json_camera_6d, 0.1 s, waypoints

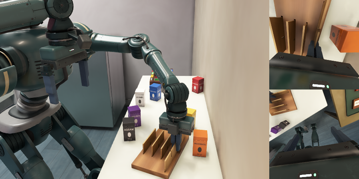R -166 1 606, 5 92 39, -45 37 -82, 110. L 148 204 833, 6 92 38, 88 13 -45, 4. Base. Camera 557, -5 -92 -39
{"right": {"position": [-0.166, 0.001, 0.606], "rotation": [0.893, 0.131, -0.431, -0.447, 0.366, -0.816], "gripper": 0.110}, "left": {"position": [0.148, 0.204, 0.833], "rotation": [0.463, -0.360, 0.810, 0.885, 0.131, -0.447], "gripper": 0.004}, "base": [0.000, 0.000, 0.000]}

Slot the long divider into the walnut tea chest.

{"right": {"position": [-0.166, 0.001, 0.606], "rotation": [0.893, 0.131, -0.430, -0.447, 0.366, -0.816], "gripper": 0.110}, "left": {"position": [0.146, 0.137, 0.825], "rotation": [0.464, -0.360, 0.810, 0.884, 0.133, -0.447], "gripper": 0.000}, "base": [-0.001, 0.000, -0.001]}
